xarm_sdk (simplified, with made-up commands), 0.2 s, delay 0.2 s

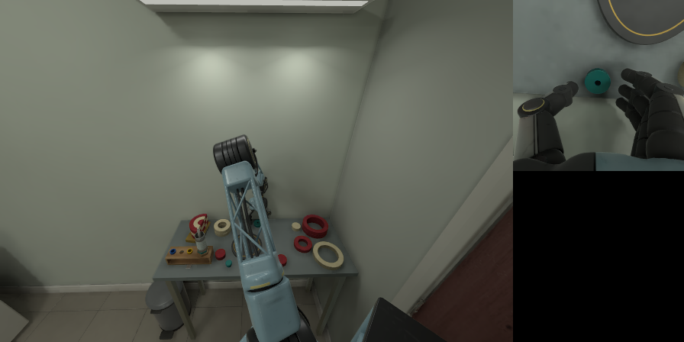R 588 -459 915, 1 2 -100, 66 75 2, 72, tips 0 -49 176, 30 47 178, 0 47 178, -30 47 178. Camera 4 139 1722, 62 -62 -48, -71 -71 0
arm.set_servo_cartesian([587.7, -459.1, 915.0, 178.7, -0.3, 138.5])
arm.set_gripper_position(404)
arm.move_thumb(0.0, -48.8, 175.8)
arm.move_index(30.3, 46.7, 178.1)
arm.move_middle(0.0, 46.9, 177.9)
arm.move_ring(-30.3, 46.8, 178.2)

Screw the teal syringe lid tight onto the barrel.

arm.set_servo_cartesian([588.4, -458.8, 883.0, 178.7, -0.3, 138.5])
arm.set_gripper_position(320)
arm.move_thumb(0.0, -39.7, 175.8)
arm.move_index(30.3, 37.6, 178.1)
arm.move_middle(0.0, 37.8, 177.9)
arm.move_ring(-30.3, 37.6, 178.2)
